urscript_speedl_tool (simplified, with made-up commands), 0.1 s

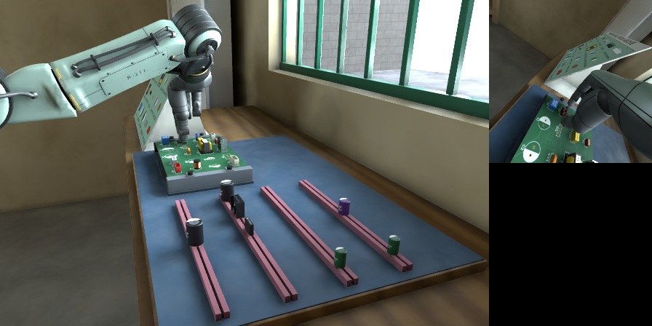R -146 219 795, -6 99 12, -26 -13 96, 14, tips 19 33 149, 20 80 150, 8 53 83, -13 49 77. Base. Camera 291, -1 35 94, 100 2 0

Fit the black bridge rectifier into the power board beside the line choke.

speedl(in_tool([0.000, 0.000, 0.000, 0.00, 0.00, 0.00]), a=5)
rq_move(223)
set_thumb([0.000, 0.000, 0.000])
set_index([0.000, 0.000, 0.000])
set_middle([0.000, -0.002, 0.021])
set_ring([0.000, -0.001, 0.013])
set_base([0.000, 0.000, 0.00])
